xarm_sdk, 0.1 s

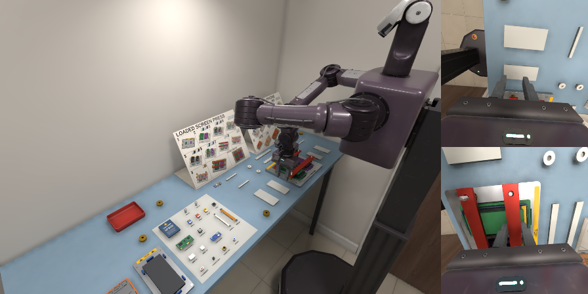R 417 -70 55, 0 0 -100, 100 0 0, 27. L 330 101 91, 0 0 -100, 100 0 0, 34. Base. Camera -82 920 774, 61 -61 -51, -71 -70 -1
right.set_servo_cartesian([417.0, -69.7, 54.6, 179.9, 0.0, 90.0])
right.set_gripper_position(212)
left.set_servo_cartesian([329.7, 101.0, 90.7, -179.9, 0.1, 90.0])
left.set_gripper_position(267)
base.move(0.0, 0.0, 0.0)

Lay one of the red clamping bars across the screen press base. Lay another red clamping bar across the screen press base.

right.set_servo_cartesian([417.9, -68.1, 53.9, 179.9, 0.1, 90.0])
right.set_gripper_position(142)
left.set_servo_cartesian([329.7, 101.2, 90.7, -180.0, 0.1, 90.0])
base.move(0.0, 0.1, 0.0)
